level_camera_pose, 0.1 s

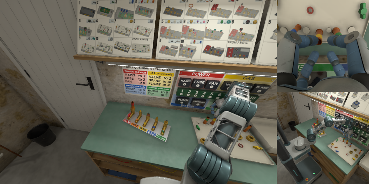R 618 615 502, -1 100 0, -56 0 83, 35, tips 0 -27 157, 27 0 157, 0 27 157, -26 0 157. Base. Camera 736, 0 61 79, 100 0 0
R655654376499600500444500583035t500500500i500500500m500500500r500500500 B500500500

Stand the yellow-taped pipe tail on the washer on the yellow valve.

R658658376500600500443500582035m500501500
